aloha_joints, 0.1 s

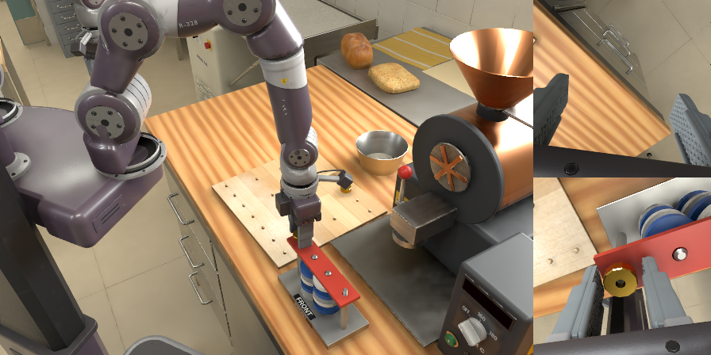R joints 65 27 42 103 1 8 159, 189 -465 145, 0 1 -100, -71 -71 -1, 37. L joints -18 7 19 123 0 31 18, 335 99 316, 0 0 -100, 0 100 0, 94. Torso joints 929. Base. Camera -425 -744 847, 68 38 -63, 44 -89 -7
[-0.310, 0.116, 0.331, 2.150, 0.000, 0.545, 0.310, 1.00, 1.135, 0.473, 0.736, 1.793, 0.023, 0.147, 2.768, 0.40, 0.929, 0.000, 0.000, 0.000]

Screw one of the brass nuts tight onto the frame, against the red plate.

[-0.309, 0.116, 0.331, 2.150, 0.000, 0.545, 0.308, 1.00, 1.133, 0.471, 0.740, 1.792, 0.006, 0.148, 2.572, 0.46, 0.929, 0.000, 0.000, 0.000]
